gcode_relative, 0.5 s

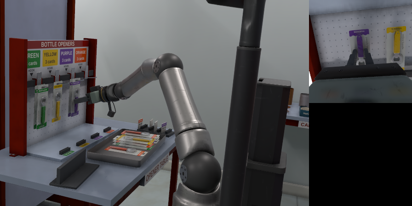R 692 -422 945, 95 1 -32, -1 100 0, 22. Base. Camera -153 1003 1279, 32 -93 -19, -94 -34 7

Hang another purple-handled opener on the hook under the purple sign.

G91 G1 X0.0 Y0.0 Z0.0 A0.0 B0.0 C0.0 S40.5
